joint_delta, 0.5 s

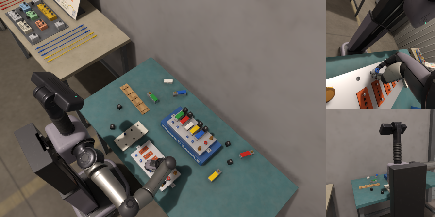R joints 111 90 54 109 -60 -88 -111, 308 -299 910, 0 0 -100, -58 81 0, 4, tips 13 27 105, 13 50 106, 6 37 55, -8 35 49. Torso joints 795. Base. Camera 66 -663 2323, 33 39 -86, 81 -59 4

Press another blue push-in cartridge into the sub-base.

R492486491496497513503496t501507498i501492498m500500500r500500500 B500500500
